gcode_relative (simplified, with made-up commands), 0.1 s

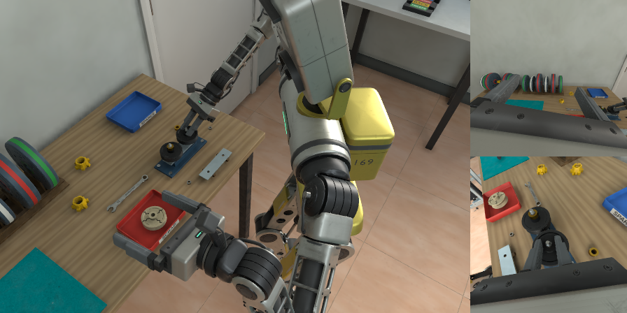R 387 -278 91, 60 44 -66, 59 -81 0, 25. L 393 307 500, 84 -53 -7, -53 -81 -24, 110. Base. Camera 257 646 1069, -2 -63 -77, -100 4 0

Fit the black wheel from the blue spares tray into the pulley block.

T1 G91 G1 X0.0 Y0.0 Z-2.3 A0.0 B0.0 C0.0 S15.0
